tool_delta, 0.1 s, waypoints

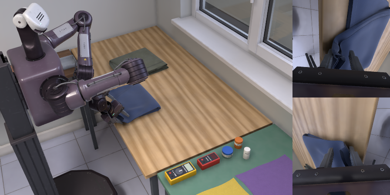R -201 1102 1265, 46 80 38, -71 59 -39, 40. L -275 1103 1396, 57 80 19, 71 -59 39, 40. Base. Camera 1136, -5 61 79, 100 8 0

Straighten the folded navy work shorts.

R500497500499500500500 L501503500501501500500 B500500500
